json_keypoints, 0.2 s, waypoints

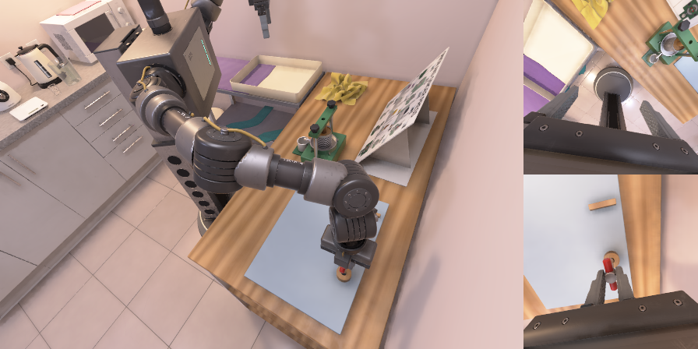R 552 -602 103, 0 0 -100, 89 -45 0, 19. L 368 120 413, 0 0 -100, 0 -100 0, 110. Camera 484 -844 766, -19 63 -76, 98 7 -19
{"right": {"points": [552.5, -601.1, 223.5, 535.0, -592.9, 103.5, 569.9, -610.3, 103.5]}, "left": {"points": [368.1, 120.0, 533.1, 367.9, 55.2, 413.0, 367.8, 185.2, 413.2]}}

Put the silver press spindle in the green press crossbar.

{"right": {"points": [551.0, -564.6, 262.5, 536.8, -561.5, 142.6, 564.9, -567.5, 142.5]}, "left": {"points": [367.4, 121.1, 533.2, 367.4, 56.2, 413.2, 367.2, 186.2, 413.3]}}
